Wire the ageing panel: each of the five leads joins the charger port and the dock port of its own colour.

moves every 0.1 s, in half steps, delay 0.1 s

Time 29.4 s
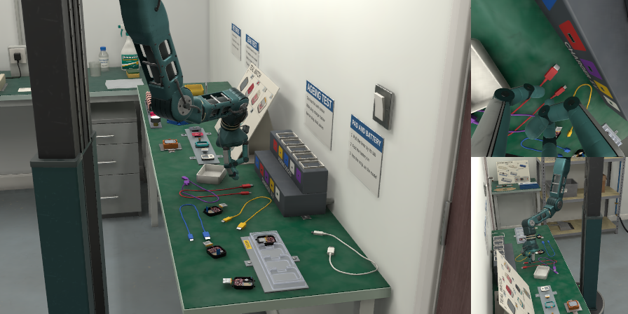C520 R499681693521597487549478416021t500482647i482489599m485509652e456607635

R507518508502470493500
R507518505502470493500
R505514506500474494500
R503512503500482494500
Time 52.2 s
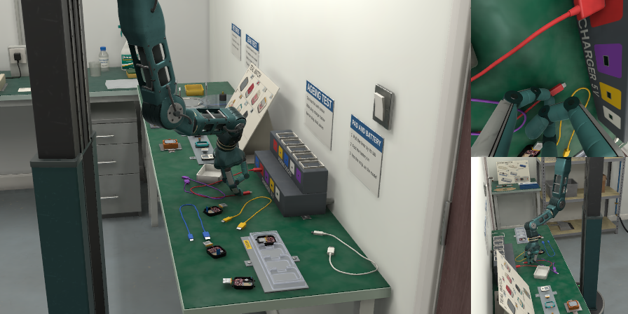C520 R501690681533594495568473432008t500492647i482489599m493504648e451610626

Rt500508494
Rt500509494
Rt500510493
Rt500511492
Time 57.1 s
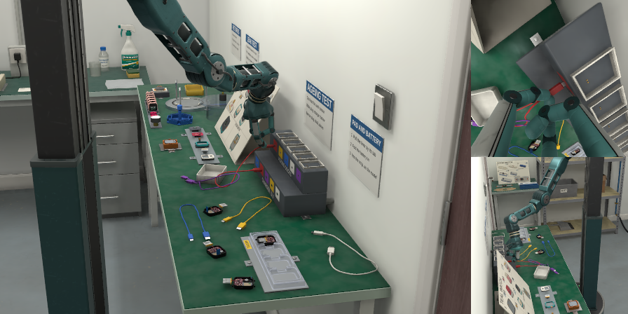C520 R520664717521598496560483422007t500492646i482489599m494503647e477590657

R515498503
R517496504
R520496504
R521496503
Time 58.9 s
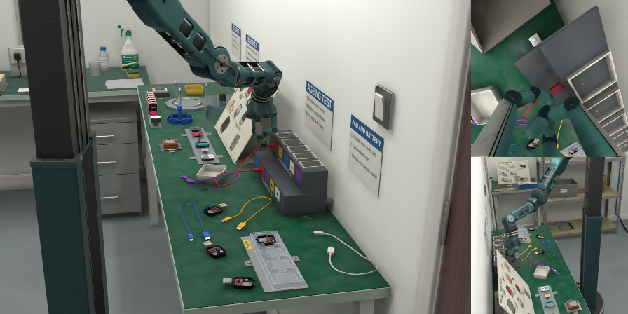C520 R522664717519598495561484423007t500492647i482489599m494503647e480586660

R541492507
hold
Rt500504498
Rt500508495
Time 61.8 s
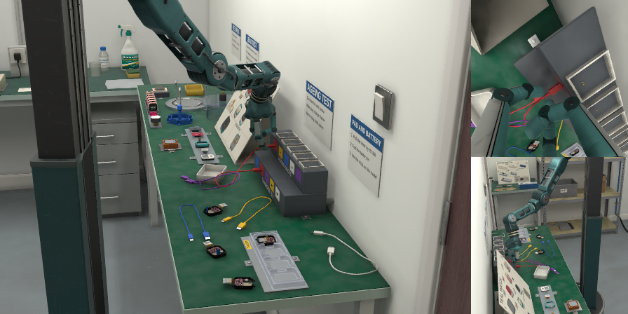C520 R522664717522598496560483422022t500481647i482489599m484509652e478589658

hold
R497496500
R493492498500502500500
R490488498
R487486498
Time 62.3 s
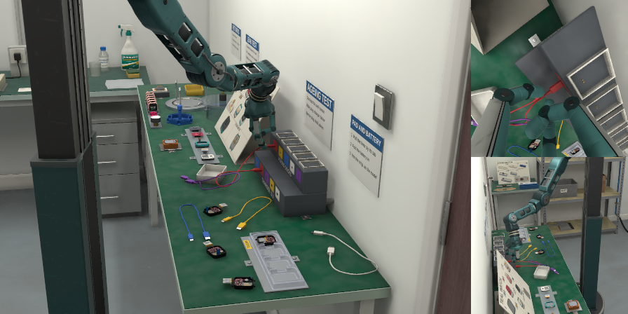C520 R521663717521598496560483422022t500481647i482489599m484509653e477590657

R485482498
R480480496
R471476494500496500500
R462474490500490500500
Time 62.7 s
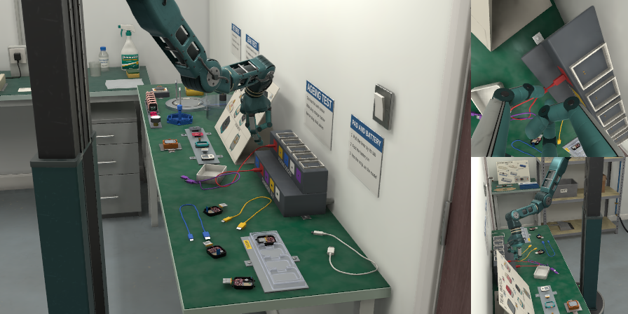C520 R517659716522598496560483422022t500481647i482489599m484509653e474593655

R454478490500480497500
R448484489502470496500
R450492491502464496500
R454496493502462496500
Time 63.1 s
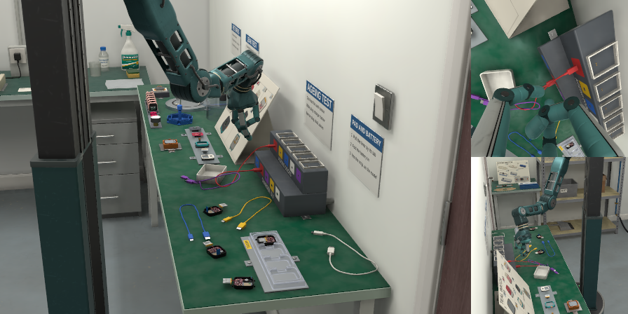C520 R507654714524597501572483433022t500481647i482489599m484509653e467599650

R457502493500462497500
R458506491500462497500
R459508493502462496500
R462510493502462496500
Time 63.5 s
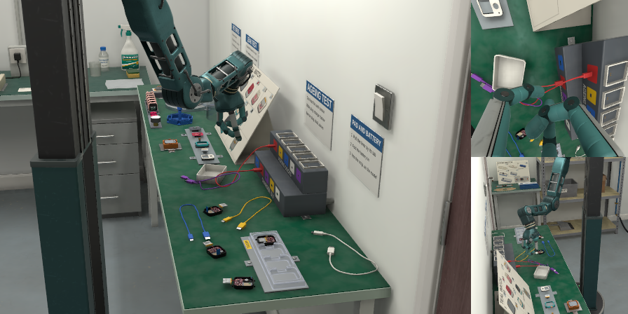C520 R497655713526596509588481456022t500481647i482489599m484509653e462602646

R462510493502462496500
R462512493500462497500
R465514493500464497500
R465514493502464496500
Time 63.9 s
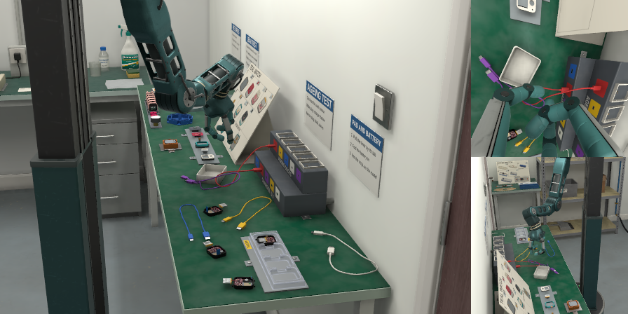C520 R489657712525595517596478482022t500481647i482489599m484509653e458605643

R465516493502462496500
R467518492500462497500
R467518492500462497500
R467518492500462497500
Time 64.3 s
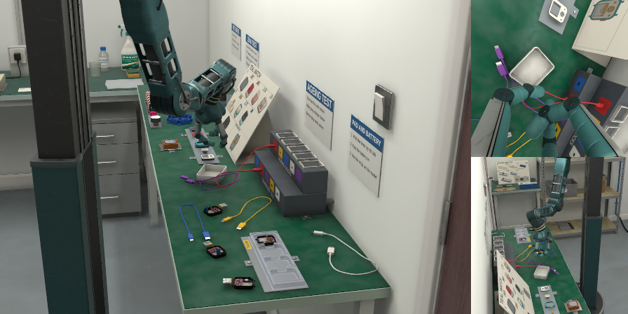C520 R482661710522594525596475509022t500481647i482489599m484509653e454606640

R469520492503462497500
R469522492502462499500
R469522492500462497500
R469522492500464497500
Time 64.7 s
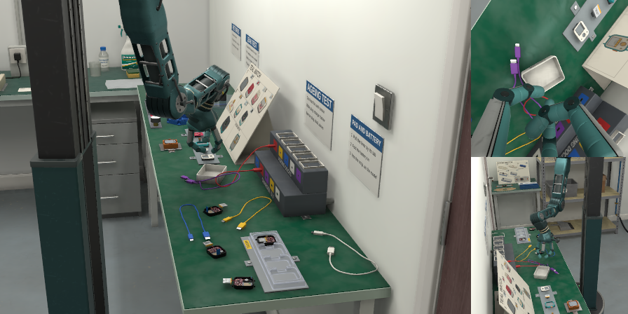C520 R474665709515594532589473536022t500481647i482489599m484509653e452607638

R469522492500462497500
R471522491500462497500
R474522491500464500500
R475522490500466500500
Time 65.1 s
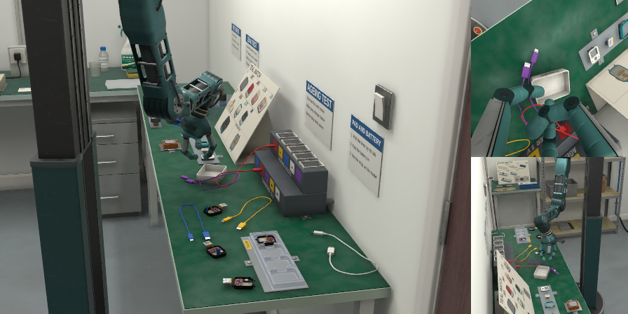C520 R468670707508593535575471560022t500481647i482489599m484509653e450608637

R479520491499468498500
R479518491499470498500
R482516494499474498500
R483516493498476501500
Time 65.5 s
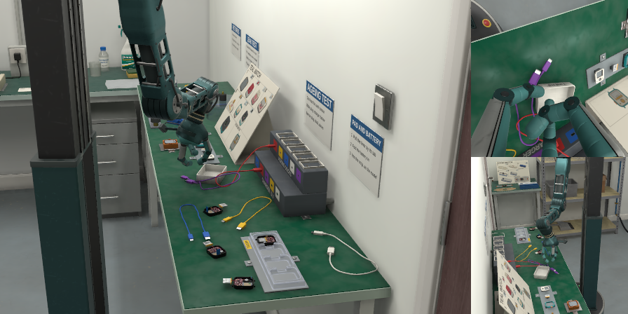C520 R463674705500593536559471576022t500481647i482489599m484509653e449608637

R486512493498478501500
R488512495499480498500
R489510496499482498500
R490510495500484500500
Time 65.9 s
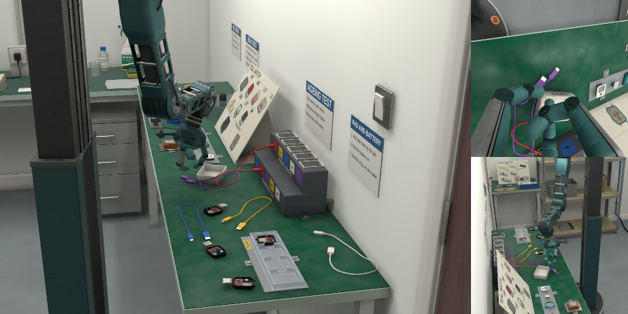C520 R460677704494594534546472584022t500481647i482489599m484509653e448608638

R493508495498486501500
R493508495498488501500
R493506498499488498500
R493508495499490498500
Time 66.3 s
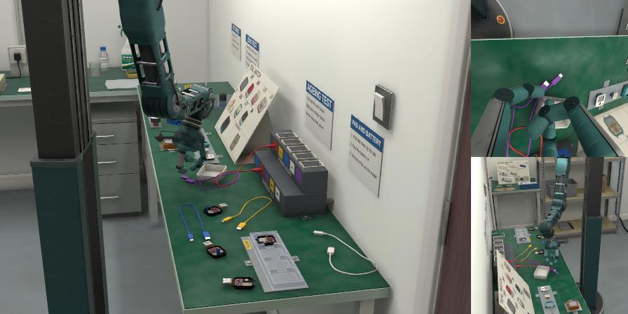C520 R458679703490594533537473589022t500481647i482489599m484509653e448607639

R495506497500490500500
R495504497500492500500
hold
hold
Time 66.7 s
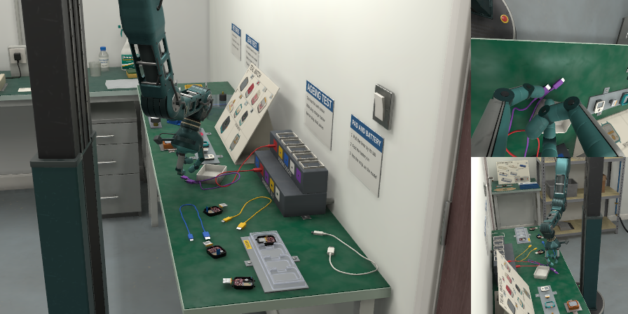C520 R457680703489594532531473591022t500481647i482489599m484509653e448607639

R500502500
hold
hold
hold
R494508518500496500500
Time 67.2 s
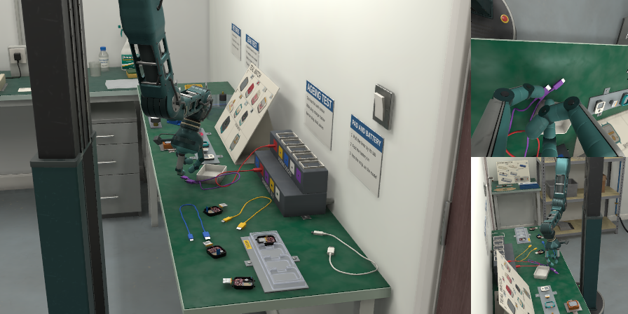C520 R457681703489594532531473591022t500481647i482489599m484509653e448607639

R490516538500494500500
R488520545500494500500
R490520540
R494522527500498500500
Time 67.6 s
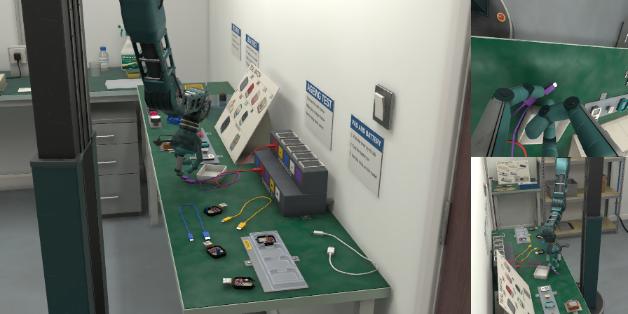C520 R455684710488594532527473592022t500481647i482489599m484509653e449605646

R496522511
R498520501
R500518500
R499514498
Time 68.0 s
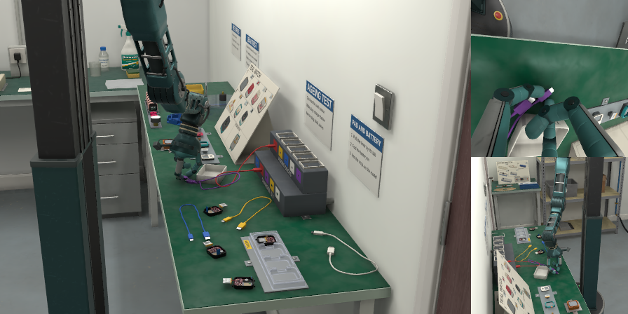C520 R454689712488594531527473592022t500481647i482489599m484509653e450602653

R499510498
hold
Rm498501502
Rm497502504
hold
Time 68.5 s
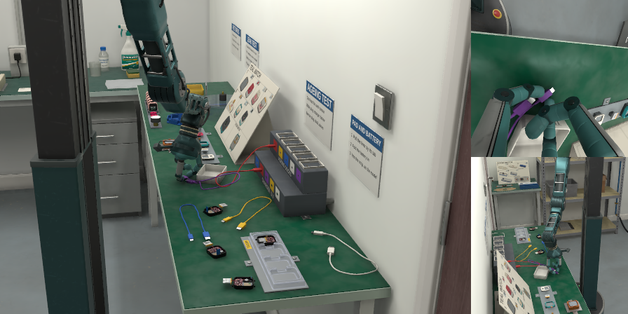C520 R454689713488594532527472592021t500481647i482489599m486508651e450601654

Rt500511499m498501503
Rt500513499m516491491
Rt500511500m517490490
Rt500513497
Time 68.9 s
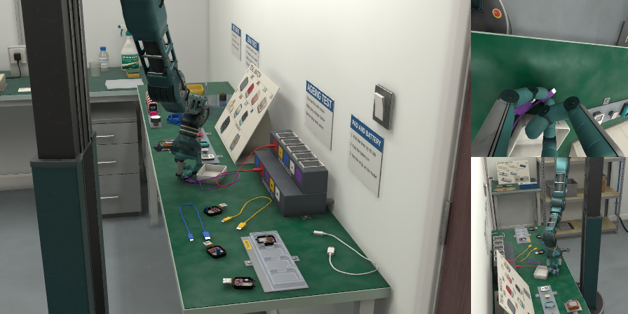C520 R455689713489594532527472592015t500488648i482489599m487507651e450601653

Rt500519491
Rt500522487
Rt500522487
hold
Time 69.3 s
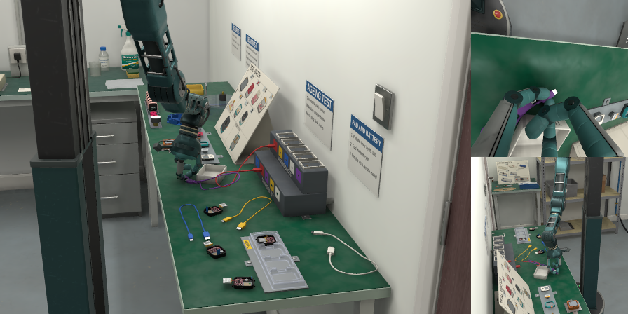C520 R454689712488594532527472592014t500491649i482489599m486508652e450601654

Rt500520488
Rt500519489m517490490
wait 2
R495502504498512501500
R492496509498522501500
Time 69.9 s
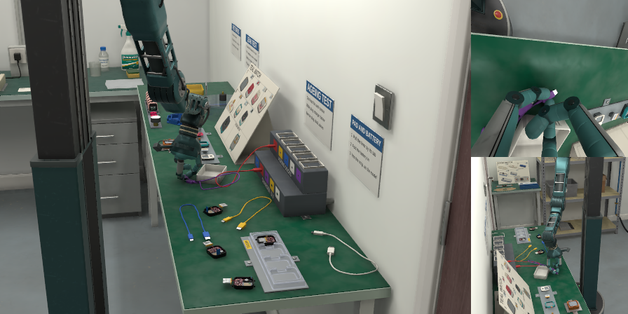C520 R454689712488594532526472592014t500492649i482489599m486508652e450601653

R490494516500516500500
R484492522501506502500
R481492524
R480496526
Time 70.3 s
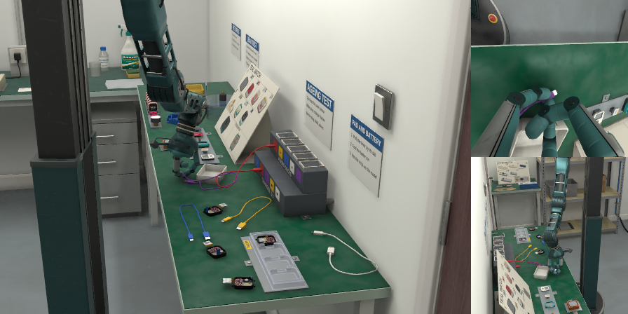C520 R452688715491594532536473589012t500493650i482489599m487508651e449601654

R481504524
R484508522
R489510515
R494510508
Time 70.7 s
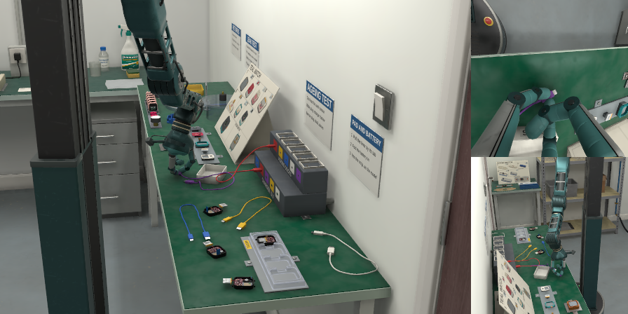C520 R448689721490594533536473589012t500493651i482489599m487507650e449597661

R495510507
hold
hold
hold
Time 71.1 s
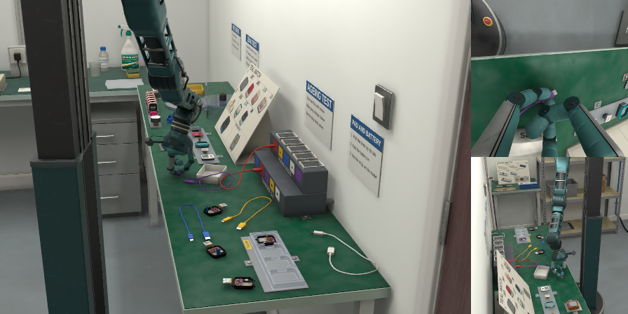C520 R448689721491594532536473589012t500493650i482489599m488507650e449595664

hold
Rt500490500m499500498
Rt500487501m491505501
Rt500487501m488507502
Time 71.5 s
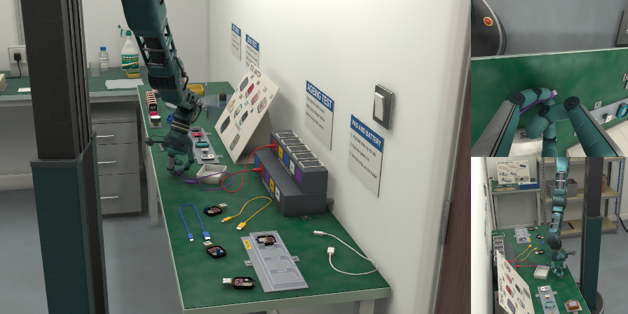C520 R448689721491594532536473589012t500492650i482489599m488507649e449595664

Rt500487500m485508504
R497502497500500500500t500487500m494504503
Rt500487499m501500503
R500504494t500488499m508495501
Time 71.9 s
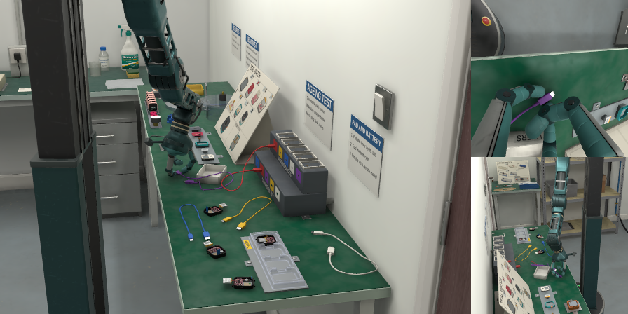C520 R447689722491594533536473589028t500480648i482489599m478513651e449595664

Rt500493498m508495501
Rt500503496m509495500
R496508495t500514495m511494498
Rt500510501m513493496
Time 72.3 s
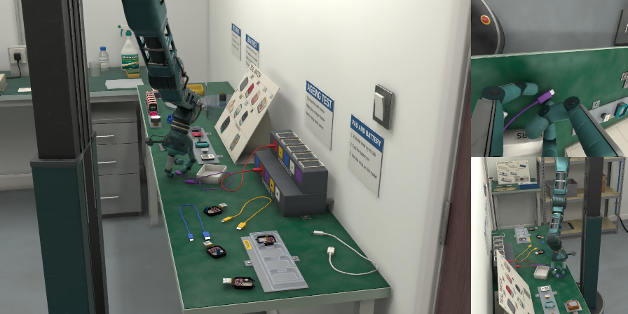C520 R448689722491594533536472589031t500471645i482489599m481511653e449595664

Rt500504504m513493493
Rt500498505m507496494
Rt500498504m497502498
Rm491505500
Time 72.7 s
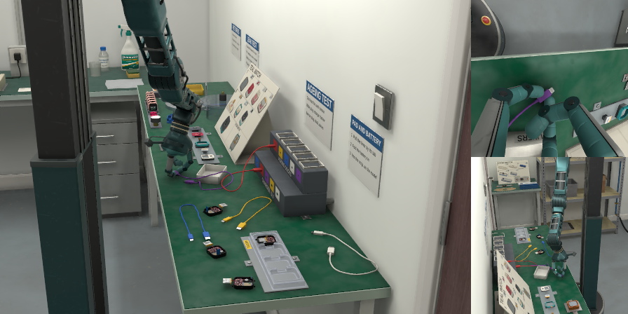C520 R447690722491594533536472589017t500480646i482489599m492505648e449595664

R499502496t500500501m489506502
R496496495498500501500t500499499m488507503
R495490491t500499497m496502503
R498480486t500499498m501499502
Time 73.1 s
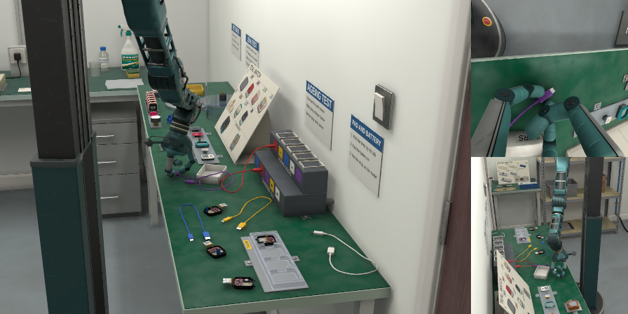C520 R447689721490594532536473589024t500481647i482489599m482510649e449595664

R503476479t500501500m505497501
R506476471m504498501
R508480467t500501501
R509486471
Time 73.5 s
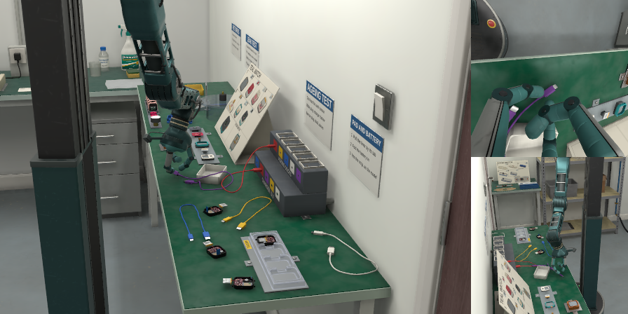C520 R447685717490594532536473589023t500481646i482489599m483510652e447601654

R509492479
R504498489
hold
hold
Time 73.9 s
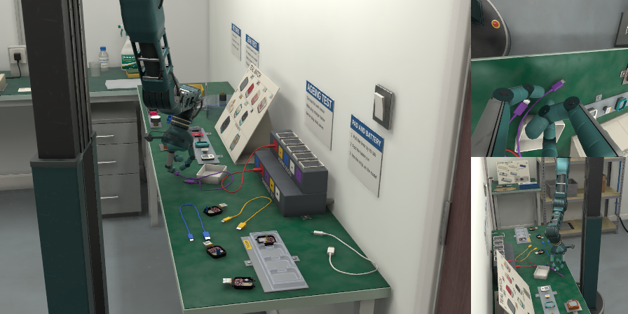C520 R448682712490594532536473589022t500481646i482489599m484509652e447604648

R500500500
hold
hold
hold
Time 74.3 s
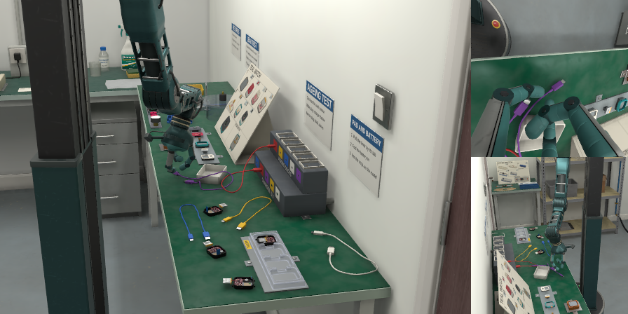C520 R448682712490594532536473589022t500481646i482489599m484509652e447604648

R501504504503502495500
R504508510508504491500
R503510513511504488500
R502508514512502487500
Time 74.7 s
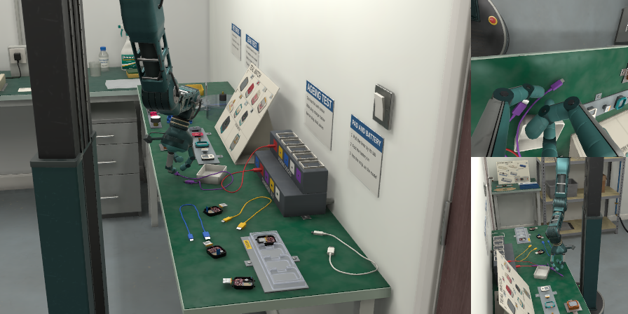C520 R449683714494594534537470588022t500481646i482489599m484509652e446605647

R501508513512502487500
R501510510509504489500
R501514507505502493500
R501518504
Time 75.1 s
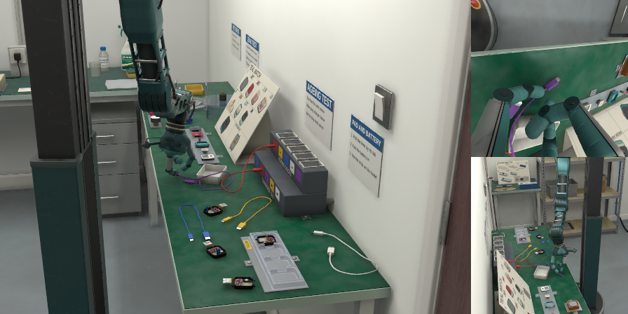C520 R450685717503591542535460584022t500481646i482489599m484509652e444606645

R500520503
R500518500
R500512500
R500508500t500501500
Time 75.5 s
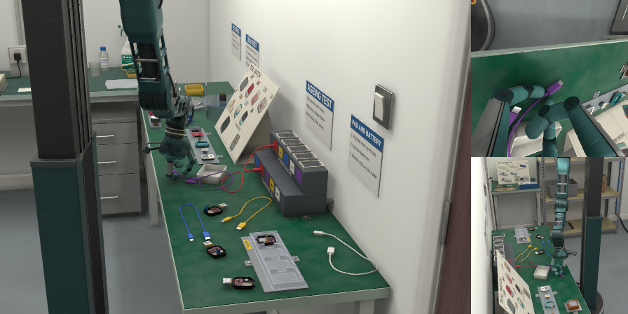C520 R450689717504590543535459584022t500481646i482489599m484509652e444605647

Rt500502498
Rt500502496m501500500
Rt500500497m501499501
Rt500499500
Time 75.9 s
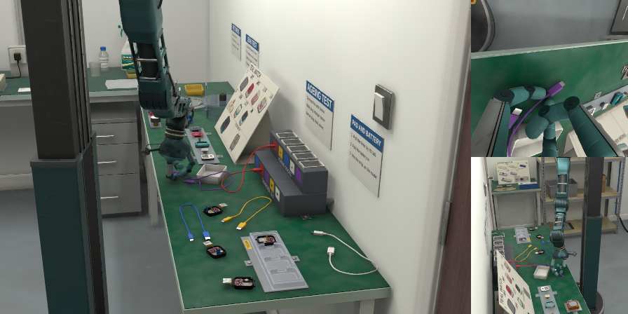C520 R450690717505590543535459584020t500484644i482489599m484509652e445605648

Rt500507503
Rt500511503m514492494
Rt500510503m517490490
Rt500504502m516491490
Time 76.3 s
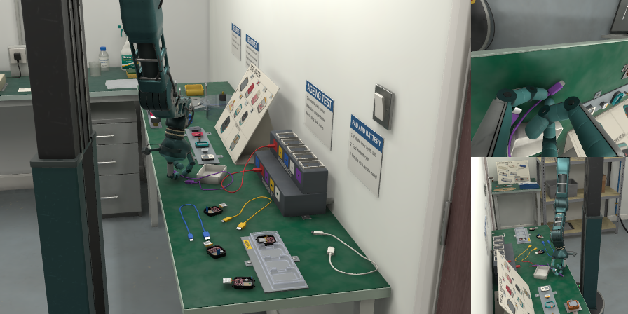C520 R450690717505590543535458584015t500490645i482489599m486508652e444605647

Rt500504500
Rt500507496
Rt500510493m513493491
hold
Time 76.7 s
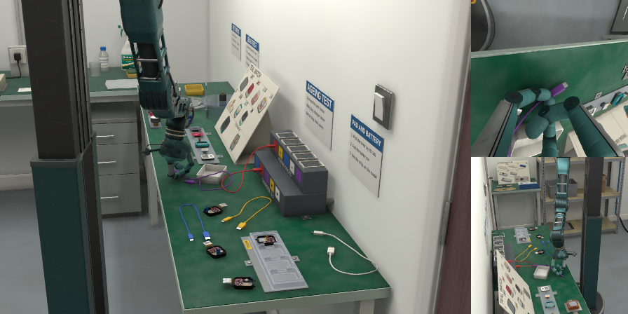C520 R450690717505590543535459584009t500493647i482489599m492505649e445605647

Rt500509493
hold
hold
hold
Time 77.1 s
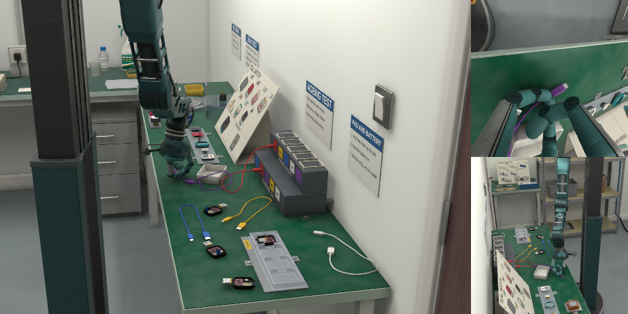C520 R450690717504590543535459584008t500494645i482489599m492505649e445605647

R500496500
R500490500
R500482500
R500476500
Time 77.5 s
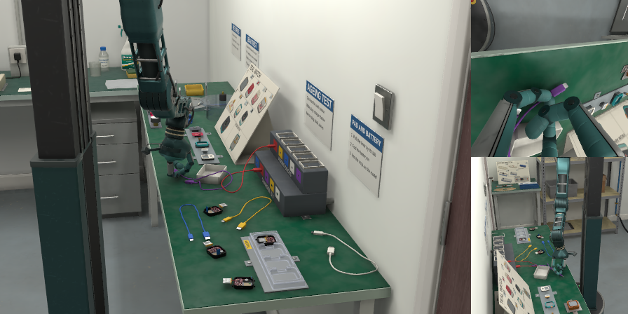C520 R450689717504590543535459584008t500494645i482489599m492505649e444605647

R500470500
R500466500
R500468500
R500472500
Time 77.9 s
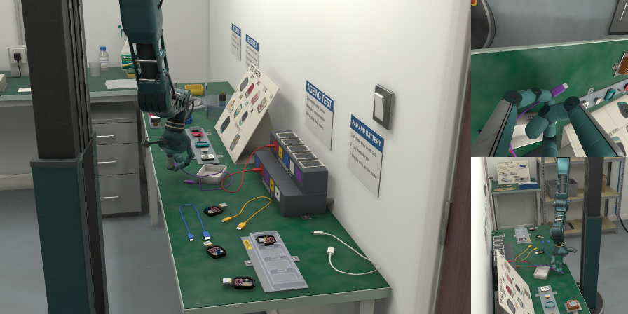C520 R450683717504590543535459584008t500494645i482489599m492505649e444606645

R500482500
hold
hold
hold
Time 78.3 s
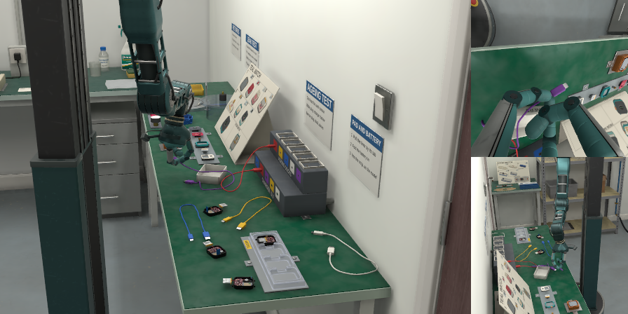C520 R450679717504590543535459584008t500494645i482489599m492505649e444606644

R504488499506512510500
R509476495514522519500
R513466491517526522500
R515458490515526524500
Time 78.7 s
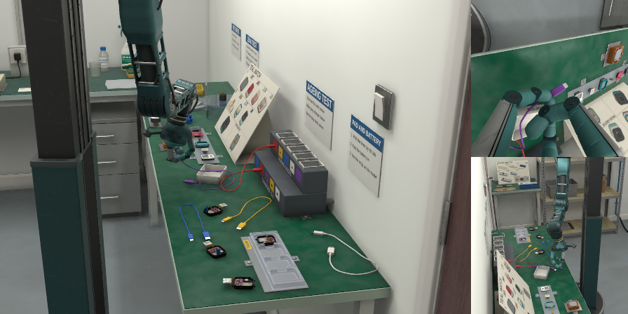C520 R451676717501588548547457577008t500494645i482489599m492505649e445607640

R518450490515526524500
R521444490515526524500
R522438489515526524500
R525432486517526522500
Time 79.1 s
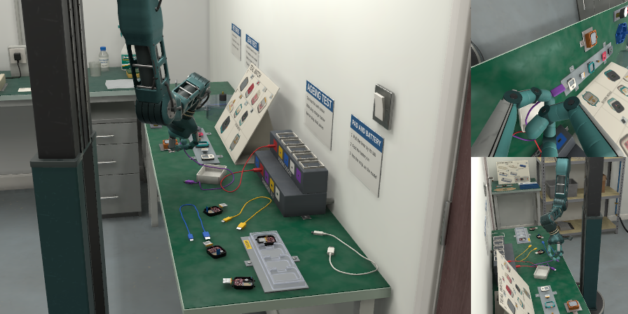C520 R455664715496581558568460561008t500494645i482489599m492505649e446610631

R528430484517526522500
R530428482518526524500
R530426482517526525500
R531424481515526524500
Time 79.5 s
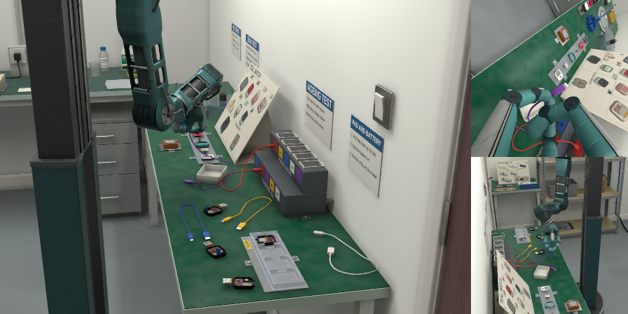C520 R461648711495573569585467541008t500494645i482489599m492505649e445611624

R532424482515526524500
R534426481515526524500
R534424481515526524500
R535422480515526524500
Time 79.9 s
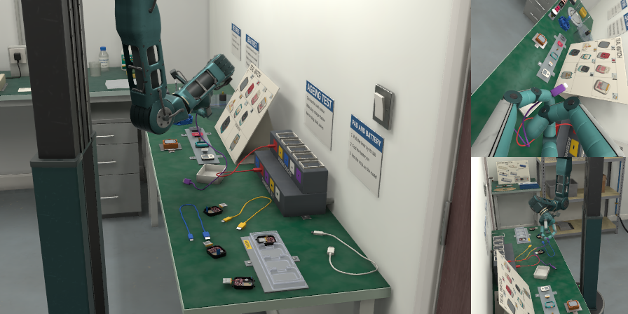C520 R468631707497564577596480520008t500494645i482489599m492505649e445611620

R537420478515524524500
R538420480515522524500
R538420480514522525500
R540420479513520524500
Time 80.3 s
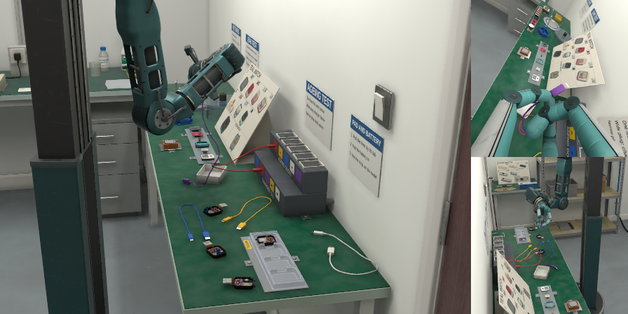C520 R476613703500555584600497502008t500494645i482489599m492505649e446611619

R540420479508516522500
R540420482507512520500
R537420481506508519500
R535420483503506519500
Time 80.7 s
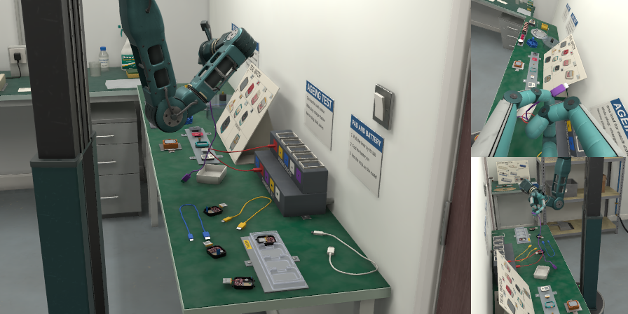C520 R484596699501550587599514491008t500494645i482489599m492505649e453610622

R529422485500502518500
R523426490498500515500
R515436495495498512500
R506444498492498512500
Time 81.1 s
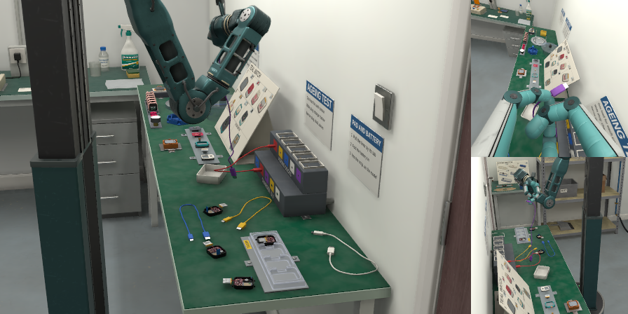C520 R490579696496550586596526489008t500494645i482489599m492505649e468606626

R502454499492498512500
R500464500492496509500
R500480500494498505500
hold
